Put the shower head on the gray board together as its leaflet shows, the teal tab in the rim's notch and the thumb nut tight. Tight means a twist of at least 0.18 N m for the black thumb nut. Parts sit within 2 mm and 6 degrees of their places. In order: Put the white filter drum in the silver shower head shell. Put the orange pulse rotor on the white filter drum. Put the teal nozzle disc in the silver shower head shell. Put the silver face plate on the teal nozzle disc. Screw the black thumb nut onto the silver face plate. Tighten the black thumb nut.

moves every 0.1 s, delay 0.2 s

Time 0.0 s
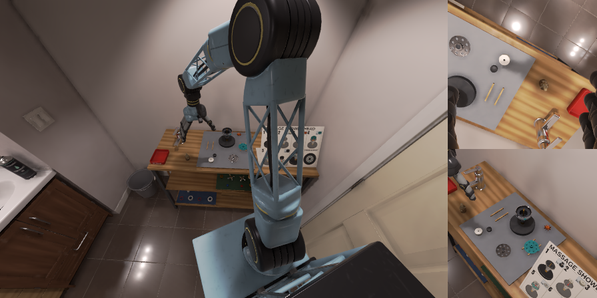C547 R464636414500600501407500463152t500408676i530590678m500590678r470590678e519512329

hold
Ri500503499r500503499
Ri500513494r500513494
Ri500520490r500520490
Ri500528483r500528483
Ri500522485r500522485
Ri500512491r500512491
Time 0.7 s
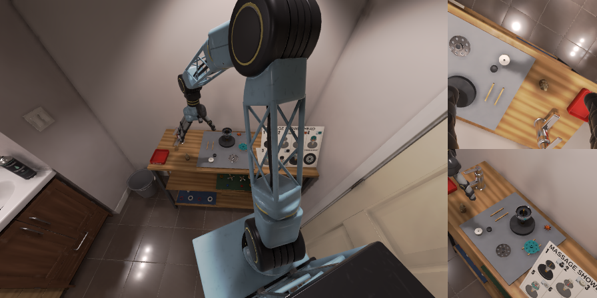C547 R464636414500600501407500463152t500408676i530606671m500590678r470606671e519512329

Ri500506495r500506495
Ri500503497r500503497
hold
R501500500500501500500t500504500m500497500
R502500501500502500500t500507500m500493500
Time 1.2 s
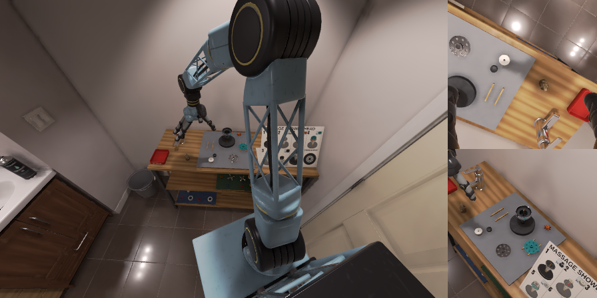C547 R464637414500600501407500463152t500407676i530623659m500590678r470623659e519512329

R503500503500504500500t500510500m500490500
R504500504500505500500t500510500m500490500
R505500505500505500500t500510499m500490499
R505500505500506500500t500508499m500490499
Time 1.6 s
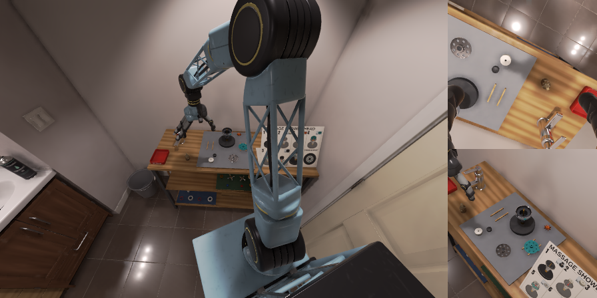C547 R465637415500600501405500467142t500416676i530621660m500581679r470621660e519512329

R505500505500506500500t500507499m500489499
R505499505500505500500t500506500m500489500
R506503505500505500500t500507500m500489500
R507510506500506500500t500508500m500489500
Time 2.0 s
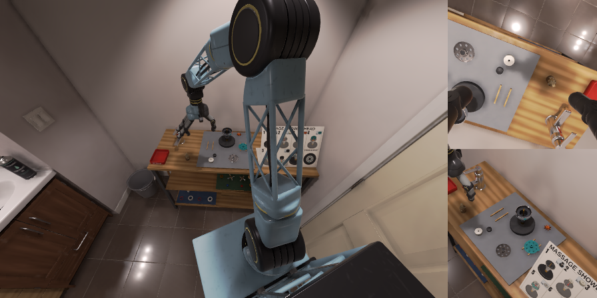C547 R467637417500600500403500475119t500426676i530621660m500568678r470621660e520513330

R506519506500506500500t500508500m500489500
R506526505500506500500t500509500m500489500
R505531505500505500500t500509500m500489498
R506535505500505500500t500509500m500488492
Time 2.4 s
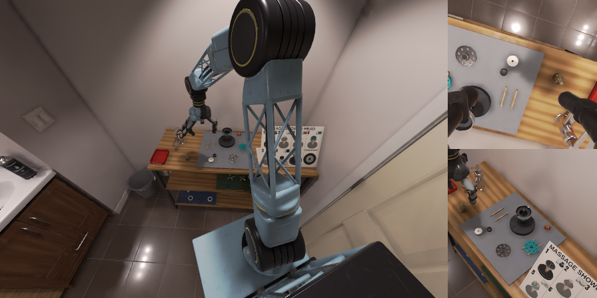C547 R470642419500600500401500484098t500434676i530621660m500555678r470621660e519514332

R506538505500506500500t500509500m500488488
R506538505501506500500t500509500m500489485
R506537505501505500500t500509500m500496493
R506538505500505500500t500510495m500497494
